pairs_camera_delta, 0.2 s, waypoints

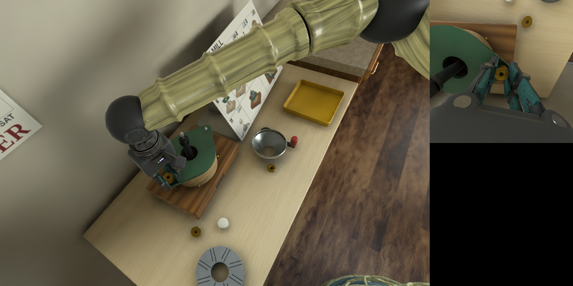R -122 88 608, 11 56 82, -69 64 -34, 23. Camera 675, -12 -57 -82

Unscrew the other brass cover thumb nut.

position x=+0 y=+0 z=+0 rotation rx=-2.8 ry=-14.0 rz=-21.1 grip=+10
